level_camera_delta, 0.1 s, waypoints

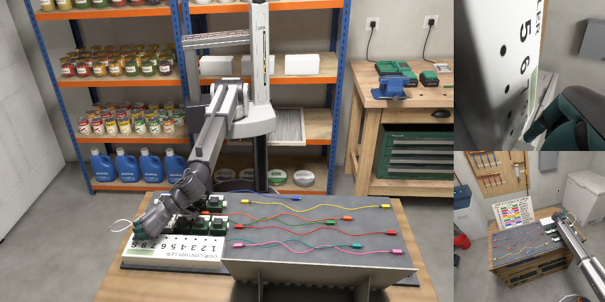R -344 855 880, -81 53 26, -27 6 -96, 8, tips 15 28 122, 15 66 123, 6 36 86, -8 32 78, -18 32 70. Base. Camera 925, -4 54 84, 100 7 0

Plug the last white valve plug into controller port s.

R500500500500500500499t500500500i500500500m500500500r500500500l501500500 B500500500
